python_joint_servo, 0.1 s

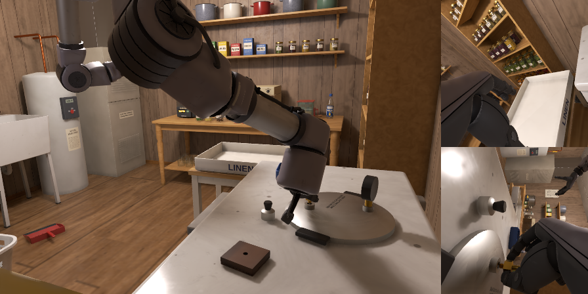R joints -19 31 82 116 -39 -163, 368 -341 917, 80 -3 -59, 12 99 11, 7, tips 18 30 125, 22 61 126, 5 44 65, -12 43 57, -28 39 52. L joints -6 19 115 22 -58 -7, 487 327 1105, 22 1 -98, -95 24 -21, 96, tips 15 12 123, 26 -105 124, 5 -106 125, -16 -106 122, -40 -102 103. Torso joints 715. Base. Camera -211 -767 1210, 58 78 -24, 79 -61 -3
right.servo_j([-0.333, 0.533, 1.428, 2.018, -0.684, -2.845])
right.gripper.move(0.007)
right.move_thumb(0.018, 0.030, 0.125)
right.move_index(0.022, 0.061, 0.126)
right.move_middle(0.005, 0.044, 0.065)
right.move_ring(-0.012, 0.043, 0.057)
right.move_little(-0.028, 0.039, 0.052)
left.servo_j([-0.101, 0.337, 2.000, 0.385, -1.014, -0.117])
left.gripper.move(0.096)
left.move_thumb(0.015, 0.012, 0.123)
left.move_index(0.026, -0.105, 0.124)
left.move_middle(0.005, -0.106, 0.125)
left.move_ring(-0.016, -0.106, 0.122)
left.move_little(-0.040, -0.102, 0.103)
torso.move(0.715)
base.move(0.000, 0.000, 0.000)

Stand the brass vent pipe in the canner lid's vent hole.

right.servo_j([-0.321, 0.520, 1.403, 2.011, -0.684, -2.858])
right.gripper.move(0.000)
right.move_thumb(0.019, 0.037, 0.123)
right.move_index(0.022, 0.055, 0.124)
right.move_middle(0.005, 0.045, 0.065)
right.move_ring(-0.012, 0.042, 0.057)
left.servo_j([-0.101, 0.336, 1.999, 0.385, -1.015, -0.118])
